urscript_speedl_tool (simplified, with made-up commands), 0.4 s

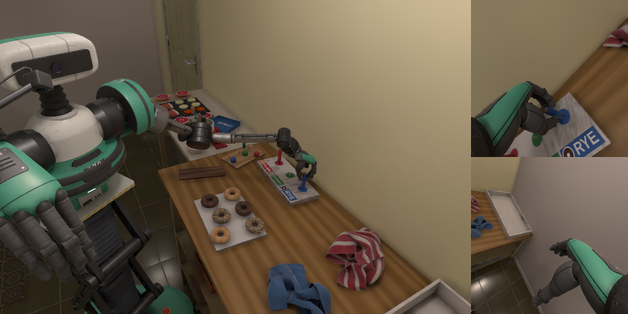R -232 304 268, 0 100 0, 85 0 -53, 96, tips 15 -12 123, 21 106 124, 4 106 125, -13 107 122, -28 104 102. L 290 750 988, 1 100 1, -97 1 -25, 17, tips 16 -30 124, 24 -62 125, 6 -62 125, -10 -40 58, -22 -41 53. Base. Camera 841, 0 55 83, 100 0 0

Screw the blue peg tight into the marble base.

right: speedl(in_tool([0.000, 0.000, 0.000, 0.00, 0.00, 0.00]), a=5)
right: rq_move(0)
right: set_thumb([0.000, 0.000, 0.000])
right: set_index([0.000, 0.000, 0.000])
right: set_middle([0.000, 0.000, 0.000])
right: set_ring([0.000, 0.000, 0.000])
right: set_little([0.000, 0.000, 0.000])
left: speedl(in_tool([0.001, 0.000, -0.001, -0.02, 0.01, -1.75]), a=5)
left: rq_move(206)
left: set_thumb([0.000, 0.000, 0.000])
left: set_index([0.000, -0.003, 0.000])
left: set_middle([0.000, -0.005, 0.002])
left: set_ring([0.000, 0.000, 0.011])
left: set_little([0.002, 0.004, 0.012])
set_base([0.000, 0.000, 0.000])
